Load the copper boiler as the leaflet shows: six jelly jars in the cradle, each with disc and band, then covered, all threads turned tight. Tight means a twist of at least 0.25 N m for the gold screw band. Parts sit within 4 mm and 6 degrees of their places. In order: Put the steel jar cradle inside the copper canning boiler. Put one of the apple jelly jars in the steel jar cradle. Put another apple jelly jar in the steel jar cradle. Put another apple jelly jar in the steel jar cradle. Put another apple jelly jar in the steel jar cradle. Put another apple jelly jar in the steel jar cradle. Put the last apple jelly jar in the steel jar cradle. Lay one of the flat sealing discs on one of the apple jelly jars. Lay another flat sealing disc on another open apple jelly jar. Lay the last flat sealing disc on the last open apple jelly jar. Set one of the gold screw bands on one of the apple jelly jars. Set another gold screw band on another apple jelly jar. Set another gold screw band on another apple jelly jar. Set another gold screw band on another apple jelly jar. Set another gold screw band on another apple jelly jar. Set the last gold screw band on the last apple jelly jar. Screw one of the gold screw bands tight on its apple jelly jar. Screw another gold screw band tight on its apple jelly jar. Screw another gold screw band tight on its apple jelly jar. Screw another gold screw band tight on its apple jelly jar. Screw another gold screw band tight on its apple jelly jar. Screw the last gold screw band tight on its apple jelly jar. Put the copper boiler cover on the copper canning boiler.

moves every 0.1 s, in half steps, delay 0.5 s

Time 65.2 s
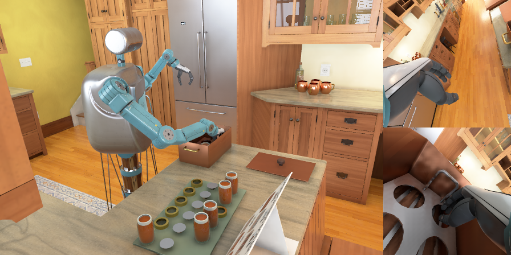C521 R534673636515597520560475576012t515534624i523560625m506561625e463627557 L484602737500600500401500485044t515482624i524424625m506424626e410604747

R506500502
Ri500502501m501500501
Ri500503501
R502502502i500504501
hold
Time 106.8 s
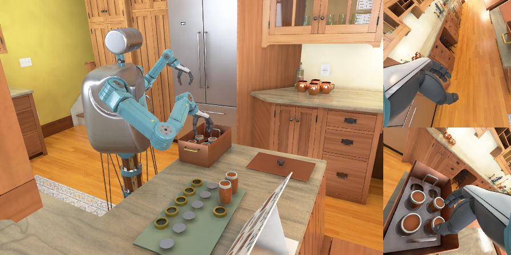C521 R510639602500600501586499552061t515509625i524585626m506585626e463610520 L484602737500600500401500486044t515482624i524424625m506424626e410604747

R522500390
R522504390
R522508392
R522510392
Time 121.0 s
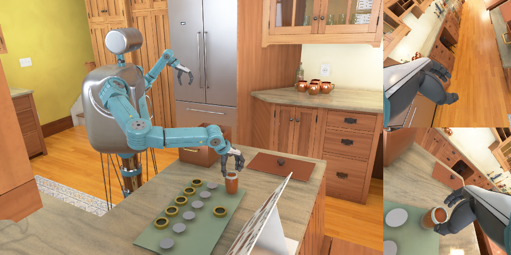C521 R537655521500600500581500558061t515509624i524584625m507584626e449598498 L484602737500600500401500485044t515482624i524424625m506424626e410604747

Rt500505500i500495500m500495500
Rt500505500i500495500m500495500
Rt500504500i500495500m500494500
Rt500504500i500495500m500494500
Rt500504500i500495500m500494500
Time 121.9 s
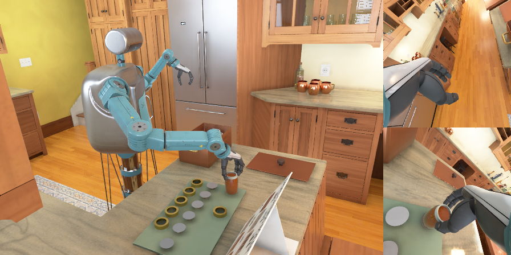C521 R537658521501600500581500558049t515514624i524578625m507578626e449599499 L484602737500600500401500485044t515482624i524424625m506424626e410604747

Rt502532492i498487497m499485495
Rt503534490i498484496m499484494
Rt503534490i498483496m500483495
hold
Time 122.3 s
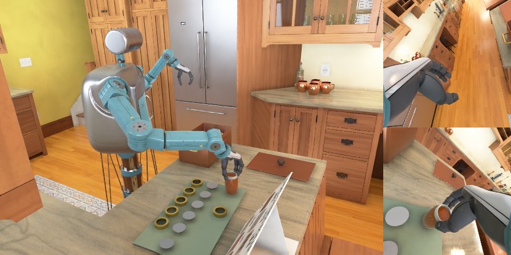C521 R537658521501600500581500558044t515515625i524574626m507574626e449599499 L484602737500600500401500485044t515482624i524424625m506424626e410604747

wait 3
R500474504
R498448512500496500500
R493432540500490500500
R487432570500482500500
R482436590500478500500
R482440596500478500500
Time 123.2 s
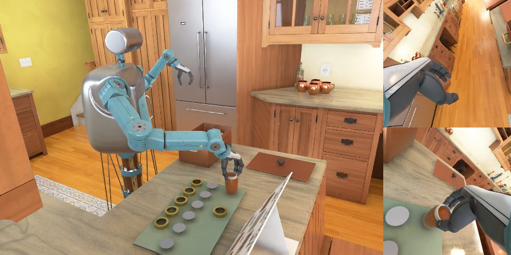C521 R537658521501600499581500558040t516518624i524573625m506573625e449599499 L484602737500600500401500485044t515482624i524424625m506424626e410604747

R482442598502476502500
R482442598502476502500
R482444598502476500500
R480446600500476500500e537488527
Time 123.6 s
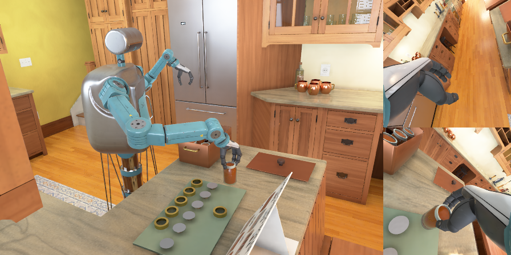C521 R536646528501600499577500564040t515518624i524573625m506573625e449595497 L484602737500600500401500485044t515482624i524424625m506424626e410604747

R480452602500476500500e543488533
R480456604500476500500e545492539
R480464606502474500500e547496547
R480468608502474500500e547498553
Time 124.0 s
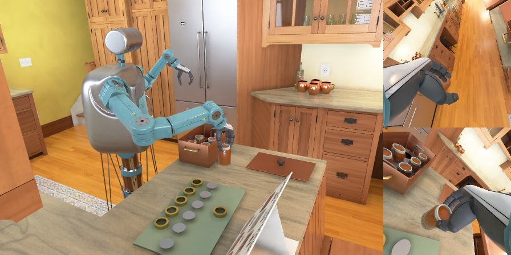C521 R532634549500600500565500576040t515518624i524573625m506573625e454594500 L484602737500600500401500485044t515482624i524424625m506424626e410604747

R480476608500474502500e549496561
R480480610500474502500e549496567
R480486610502472500500e545498571
R478494612502472500500e541500575
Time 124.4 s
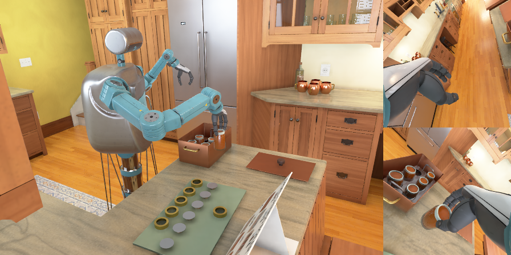C521 R528624570501600499551500586040t515518624i524573625m506573625e462592507 L484602737500600500401500485044t515482624i524424625m506424626e410604747

R478500610500474500500
R478506610500474500500
R480510610502474498500
R480512610502474498500
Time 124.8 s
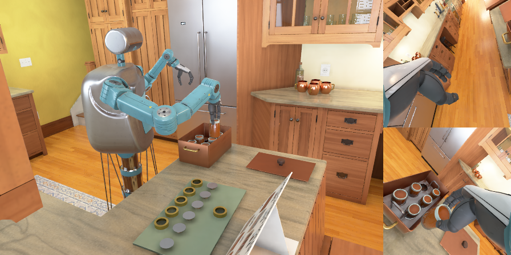C521 R524619593500600499534501594040t515518624i524573625m506573625e473591519 L484602737500600500401500485044t515482624i524424625m506424626e410604747

R480514606500474500500
R480512600500476500500
R484508582502482500500
R489506558502486498500
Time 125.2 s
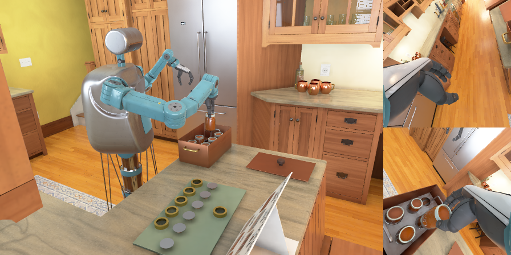C521 R520619616500600499515501599040t515518624i524573625m506573625e481591536 L484602737500600500401500485044t515482624i524424625m506424626e410604747

R493502528
hold
hold
hold
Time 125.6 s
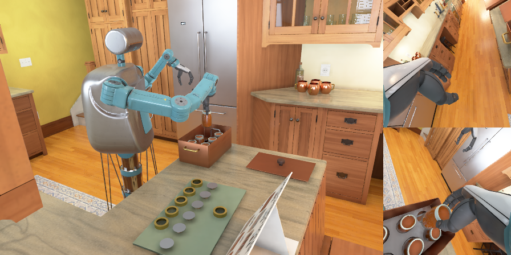C521 R516623641500600500494500600040t515518624i524573625m506573625e484591560 L485602737500600500401500485044t515482624i524424625m506424626e410604747

hold
R500522500
R502548500
R502574500t502534490e490530500
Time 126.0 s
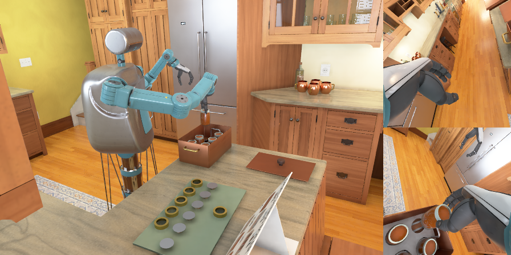C521 R515623646500600500489500599040t515518624i524573625m506573625e484591563 L484602737500600500401500485044t515482624i524424625m506424626e410604747

R502586502e488536502
R500590500e486540504
R500582500e484538506
R500564500e486528508
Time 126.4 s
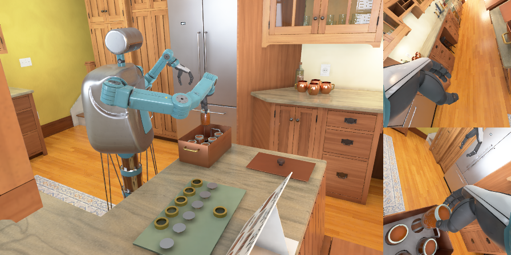C521 R515626646500600500490500599040t515518624i524573625m506573625e483594563 L484602737500600500401500485044t515482624i524424625m506424626e410604747

R500552500e490522508
R500544500e492518506
R500536500e492514506
R500520500e496508504
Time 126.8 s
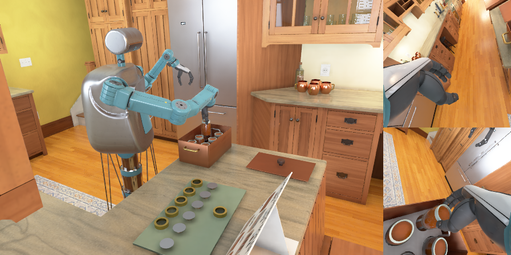C521 R515644646500600500490500599040t514518624i524573625m506573625e480601564 L484602737500600500401500485044t515482624i524424625m506424626e410604747

hold
hold
hold
R500502500t502526494i498487498m500487496
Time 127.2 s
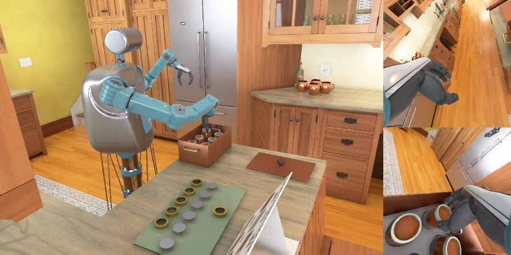C521 R515655646500600500490500599040t514518624i524573625m506573626e479605565 L484602737500600500401500485044t515482624i524424625m506424626e410604747

Rt501509499i499496499m500495499
Rt500499500i500501500m500501500
Rt500499500m500501500
Rt500499500i500502500m500502500
Rt500498500i500502500m500502500
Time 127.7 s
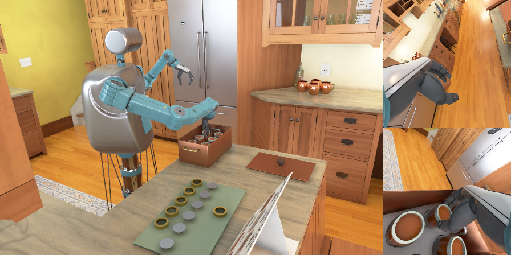C521 R515657646500600501489500599040t514518624i524573625m507573625e478606565 L484602737500600500401500485044t515482624i524424625m506424626e410604747

Rt500495500i500506500m500505500
R500500500t500494500i500509500m500508500
Rt501496500i500506500m500506500
Rt501499500i500502500
R500496500
R500474498t500501500m500499500
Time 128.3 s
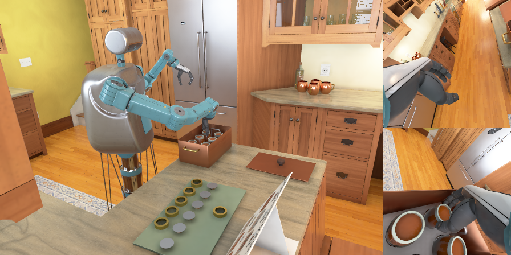C521 R515657646500600500490500599047t514515624i524576625m507576626e478606565 L484602737500600500401500485044t515482624i524424625m506424626e410604747

R500452490m500500499
R503440462
R503440430
R502444408
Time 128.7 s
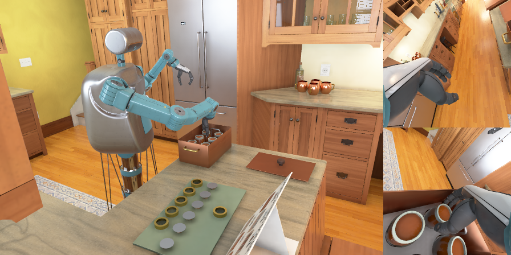C521 R515657646500600500490500599058t515510624i524583625m507583626e478606565 L484602737500600500401500485044t515482624i524424625m506424626e410604747

R502448402
R502450402e496478414
R502450402
R502452400
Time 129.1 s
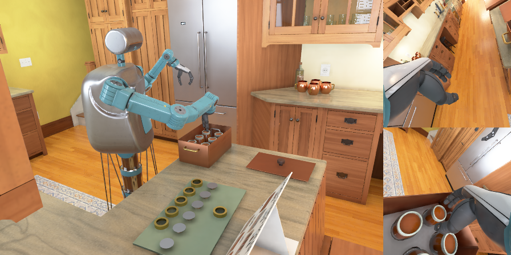C521 R515648641501600500490500599057t515511624i524583625m507583625e480603561 L484602737500600500401500485044t515482624i524424625m506424626e410604747

R502458398
R502470394
R502482392
R502496392
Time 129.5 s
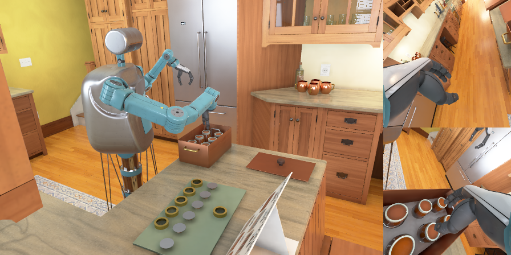C521 R515637621501600501490499599057t515511624i524583625m507583625e479600543 L484602737500600500401500486044t515482624i524424625m506424626e410604747

R502510392
R502526394e459496443
R502536396
R502548402
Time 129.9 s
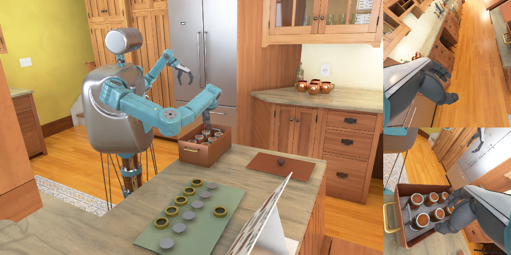C521 R516629599501600501490499599057t515511624i524583625m507583625e475597526 L484602737500600500401500485044t515482624i524424625m506424626e410604747

R502558406
R502564410
R502566412
R502566414
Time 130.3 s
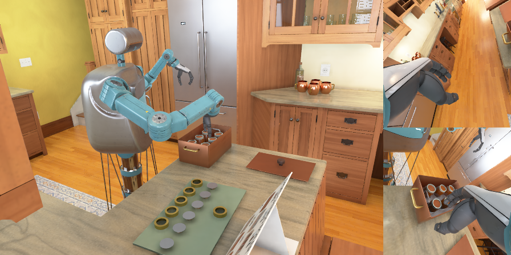C521 R516632577501600501490499599057t515511624i524583625m507583625e466596513 L484602737500600500401500485044t515482624i524424625m506424626e410604747

R502568414498500500500
R502566416
R502562422
R501548438
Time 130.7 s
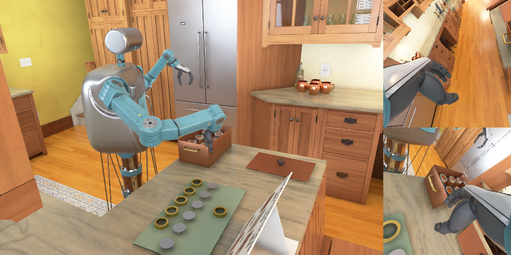C521 R516644557500600501489499599057t515511624i524583625m507583625e458598505 L484602737500600500401500485044t515482624i524424625m506424626e410604747

R501534456
R500516478
R500506494
hold
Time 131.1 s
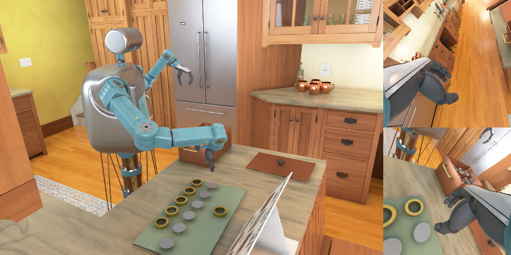C521 R516658539500600501489499599057t515511624i524583625m507583625e454601503 L484602737500600500401500485044t515482624i524424625m506424626e410604747

hold
R502518500
R504534500
R504544502e512510514
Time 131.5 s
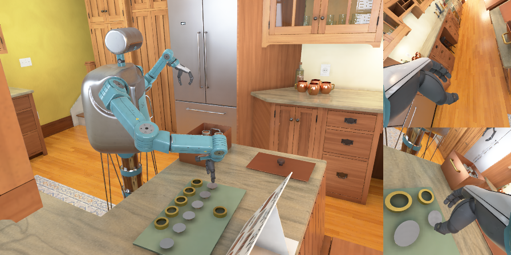C521 R516664531500600500489500599057t515511624i524583625m507583625e454603504 L484602737500600500401500485044t515482624i524424625m506424626e410604747

R502544502
R500540500
R500532498
R500518500
hold
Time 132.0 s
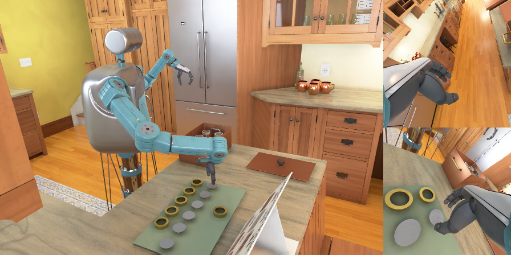C521 R516668531500600500489500599057t515511624i524583625m507583625e454604506 L484602737500600500401500485044t515482624i524424625m506424626e410604747

R500502500
Rt500503500i499497500m500498501
Rt500505500i499495500m500495501
Ri500495500m500495500
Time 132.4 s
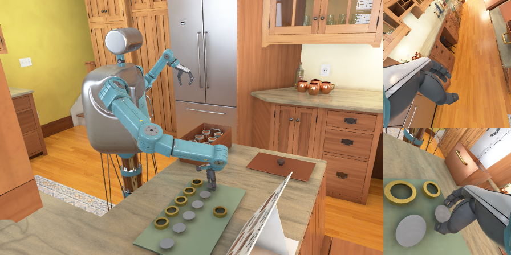C521 R517676531500600500489500599057t515511624i524583625m507583625e457607509 L484602737500600500401500485044t515482624i524424625m506424626e410604747

Rt500501500i500499500m500499500
Rt500502500i500499500m500499500
Rt500501500
Ri500499500m500498500
Rt500501500i500499500
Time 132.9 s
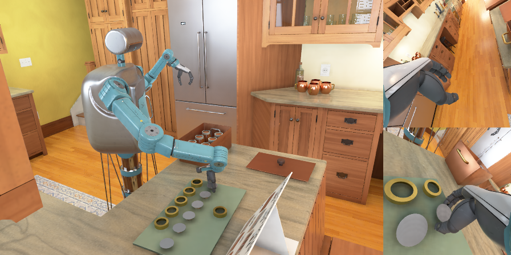C521 R517677531500600500489500599050t515514624i524579625m507580626e457607509 L484602737500600500401500485044t515482624i524424625m506424626e410604747

Rt500502500i500499500
Rt500501500
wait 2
R500488500
R500476500
R500472500
R500476500
R500486500
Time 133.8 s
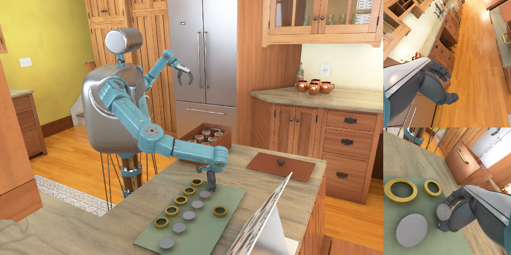C521 R517677531500600500489500599045t515517625i524577625m507577626e456607509 L484602737500600500401500485044t515482624i524424625m506424626e410604747

hold
hold
R500474504500502500500
R502448514500504500500
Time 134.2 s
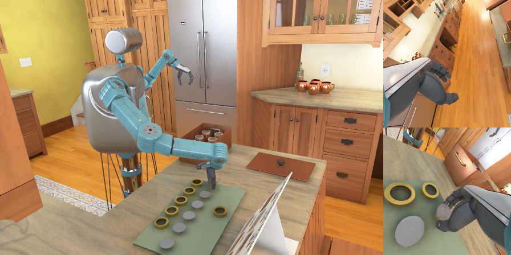C521 R517672531500600500489500599045t515517625i524577625m507577626e456605507 L484602737500600500401500485044t515482624i524424625m506424626e410604747

R507434542500510500500
R511434570500518500500
R512436588502524500500
R512440594502526500500
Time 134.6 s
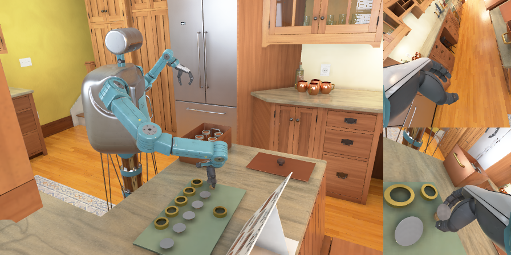C521 R517669531500600500490500599045t515517625i524577625m507577626e455604506 L484602737500600500401500485044t515482624i524424625m506424626e410604747

R514442596504526500500e514488506
R514444598504526500500e520488510
R514448600504526498500e526492518
R514456604502526498500
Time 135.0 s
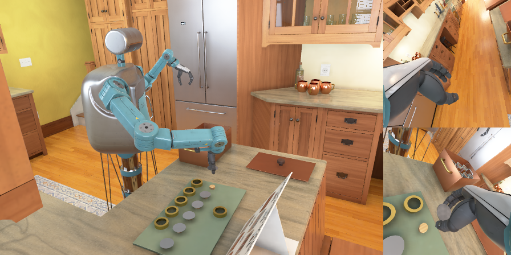C521 R518657542500600499499501600045t515517625i524577625m507577626e454601504 L484602737500600500401500485044t515482624i524424625m506424626e410604747

R516462606502528498500
R516472608504530500500
R516482610504530498500
R516490612502530498500
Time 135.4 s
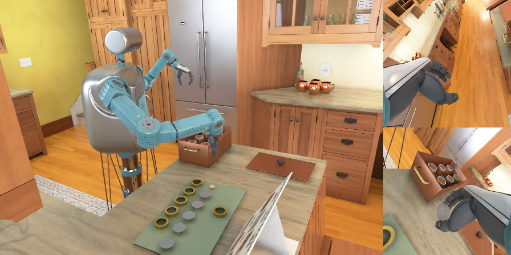C521 R521645562501600501518499598045t515517625i524577625m507577626e456599504 L484602737500600500401500485044t515482624i524424625m506424626e410604747

R514500612502530498500
R516508612502530498500
R516518610502530498500
R516526608502530498500
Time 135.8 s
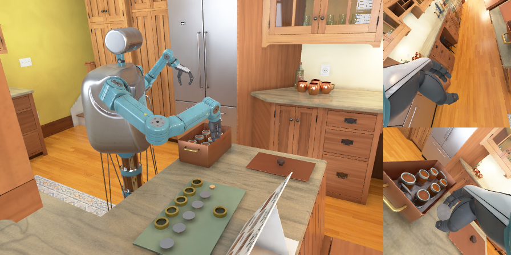C521 R525638584502600502538497593045t515517625i524577625m507577626e464599512 L484602737500600500401500485044t515482624i524424625m506424626e410604747

R514528606502530498500
R514528600502528496500e518512592
R510522580500522496500e511508576
R509516554500514498500
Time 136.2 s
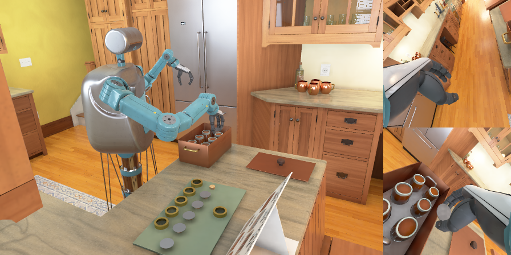C521 R529639611504600503559496581045t515517625i524577625m507577626e474603531 L484602737500600500401500485044t515482624i524424625m506424626e410603747

R503510526500508500500
R502504508
R500502500
hold
